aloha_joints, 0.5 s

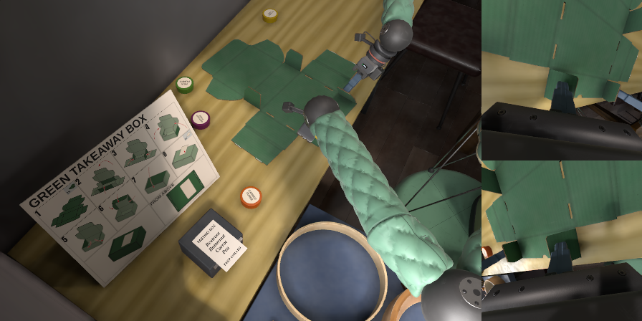R joints 94 31 -94 130 -115 72 -55, 595 73 59, 37 31 -88, -27 -86 -42, 0. L joints 114 68 -118 123 107 -54 34, 657 269 59, 13 -46 -88, -27 -87 42, 0. Torso joints 468. Camera 575 997 976, 21 -49 -84, -92 -39 0
[1.982, 1.183, -2.053, 2.141, 1.863, -0.947, 0.585, 0.00, 1.638, 0.546, -1.645, 2.275, -2.011, 1.256, -0.965, 0.00, 0.468]

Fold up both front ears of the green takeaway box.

[1.938, 1.147, -2.074, 2.170, 1.790, -0.878, 0.652, 0.00, 1.593, 0.490, -1.672, 2.228, -2.077, 1.247, -0.945, 0.00, 0.468]
